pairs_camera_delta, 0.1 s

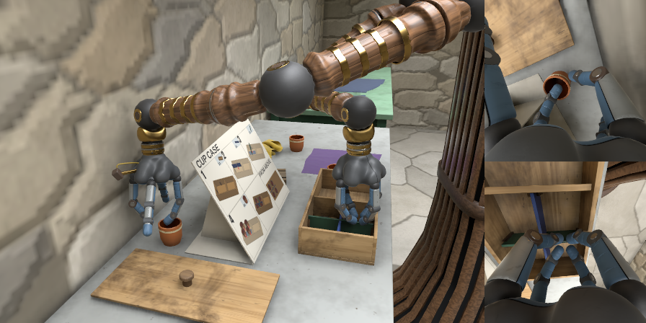R 310 146 1074, 10 94 33, 42 26 -87, 16, tips 0 -18 178, 18 -1 177, -1 18 178, -19 1 177. L -228 156 1096, 4 98 17, -100 4 -3, 26, tips 0 23 179, 146 0 158, 0 -23 179, -146 0 158. Base. Camera 624, -3 -93 -38

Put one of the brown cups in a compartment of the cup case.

R: position x=-4 y=-36 z=+17 rotation rx=+0.1 ry=-0.2 rz=+0.4 grip=+4 thumb thumb_x=+0 thumb_y=-2 thumb_z=+1 index index_x=+2 index_y=+1 index_z=+1 middle middle_x=+1 middle_y=+2 middle_z=+1 ring ring_x=-1 ring_y=+0 ring_z=+2 | L: position x=+1 y=+12 z=+4 rotation rx=+0.0 ry=-0.1 rz=+0.1 grip=-4 thumb thumb_x=+0 thumb_y=-3 thumb_z=+0 index index_x=+1 index_y=+0 index_z=+0 middle middle_x=+0 middle_y=+3 middle_z=+0 ring ring_x=-1 ring_y=+0 ring_z=+0 | base forward=+0 left=+0 turn_left=+0.0
